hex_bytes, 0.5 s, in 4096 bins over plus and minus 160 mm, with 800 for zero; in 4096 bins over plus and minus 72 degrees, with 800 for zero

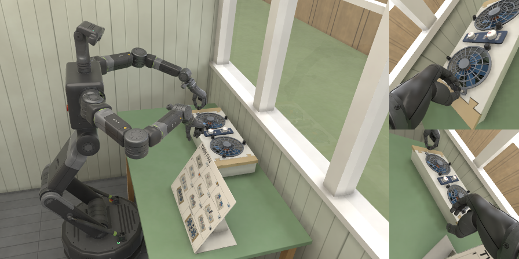R 54 973 1440, 0 100 0, 68 0 73, 30, tips 15 25 124, 23 69 125, 7 69 125, -10 41 66, -22 40 59. L 94 1050 1897, -1 100 0, -97 -1 23, 8, tips 15 -34 124, 24 -57 125, 6 -57 126, -10 -43 56, -22 -42 51. Base. Camera 2006, 4 54 84, 100 -6 0

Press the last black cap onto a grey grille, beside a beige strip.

80E808801800800800B0380080080080080080080080080080080080080080080080280882A8147CA7FFFFF800800800800800800800800800800800800800800800800800800
